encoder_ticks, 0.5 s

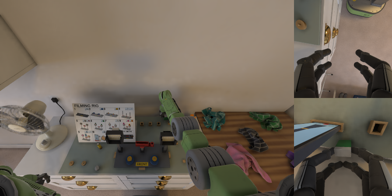R joints -7 50 8 21 145 85 67, 704 -162 63, 17 -15 -97, -13 98 -17, 33, tips 18 -24 146, 18 25 146, -18 7 140, -18 -8 141. L joints 72 4 7 104 114 155 51, 196 550 83, 0 0 -100, -99 -16 0, 59, tips 18 38 146, 18 -37 147, -18 -37 147, -18 37 147. Torso joints 778. Base. Camera 116 2 828, 72 0 -70, 0 -100 0
1967,2619,2140,2293,3699,3013,2810,33,18,-24,146,18,25,146,-18,7,140,-18,-8,141,2869,2093,2127,3235,3349,3808,2634,59,18,38,146,18,-37,147,-18,-37,147,-18,37,147,778,0,0,2048

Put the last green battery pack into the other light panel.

1966,2543,2253,2332,3665,3109,2759,17,18,-4,139,18,-4,135,-18,-4,136,-18,3,137,2870,2092,2127,3235,3349,3808,2633,58,18,38,146,18,-37,147,-18,-38,147,-18,38,147,778,0,0,2048
